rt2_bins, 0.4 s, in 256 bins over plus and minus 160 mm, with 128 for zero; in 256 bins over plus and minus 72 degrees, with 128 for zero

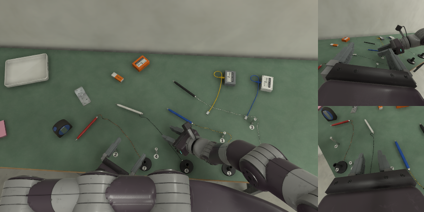R 327 266 930, 28 77 -57, 94 -34 -1, 39. L 192 367 1035, 97 -23 -7, -23 -97 -6, 94. Camera -10 176 1922, 40 15 -90, 33 -94 -2

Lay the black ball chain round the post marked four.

0 129 132 126 128 128 128 210 128 128 128 128 128 128 0
